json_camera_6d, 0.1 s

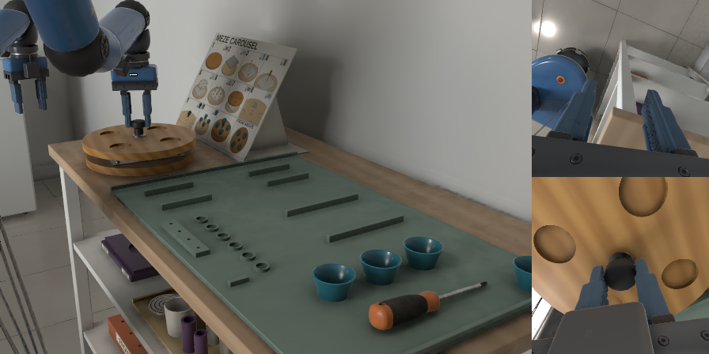R -286 -126 1349, 0 94 33, 99 -3 10, 32. L -594 -179 1524, -1 94 33, 74 -22 64, 50. Base. Camera 429, 0 -94 -34
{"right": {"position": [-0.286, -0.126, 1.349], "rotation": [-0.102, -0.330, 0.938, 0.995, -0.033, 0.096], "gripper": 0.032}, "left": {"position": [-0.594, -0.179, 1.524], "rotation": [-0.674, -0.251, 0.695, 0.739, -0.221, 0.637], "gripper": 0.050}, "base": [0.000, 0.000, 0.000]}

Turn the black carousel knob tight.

{"right": {"position": [-0.286, -0.126, 1.350], "rotation": [0.357, -0.317, 0.879, 0.934, 0.123, -0.335], "gripper": 0.001}, "left": {"position": [-0.594, -0.178, 1.525], "rotation": [-0.674, -0.250, 0.695, 0.739, -0.220, 0.637], "gripper": 0.050}, "base": [0.000, 0.000, 0.000]}
